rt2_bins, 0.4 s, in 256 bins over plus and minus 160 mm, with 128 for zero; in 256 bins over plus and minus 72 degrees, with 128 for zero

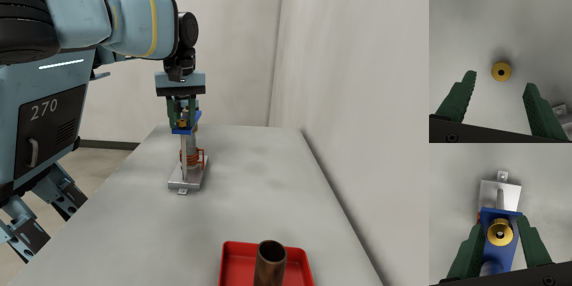R 489 -65 1043, 0 1 -100, -93 -38 0, 38. L 427 203 916, 0 1 -100, 82 -57 -1, 55. Base. Camera 636 -626 1251, -11 90 -42, 99 12 1

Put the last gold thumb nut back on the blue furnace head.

0 128 128 128 127 127 213 168 128 128 128 128 128 128 128 128 128 128
